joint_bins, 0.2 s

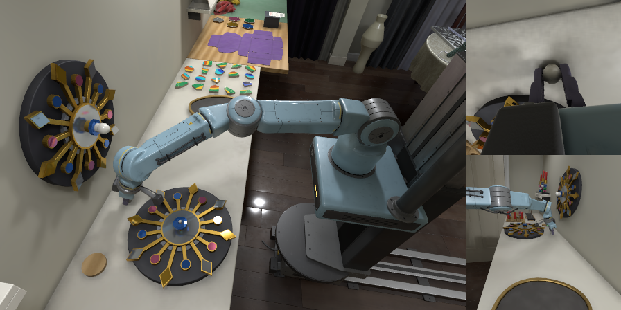R joints -5 86 68 40 117 -75 -117, 786 271 818, 34 4 -94, 8 -100 -1, 24. Torso joints 525. Base. Camera 435 662 1514, 5 -68 -73, -99 -14 6

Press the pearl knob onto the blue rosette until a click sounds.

129 125 129 130 130 125 129 2 128 128 128 128
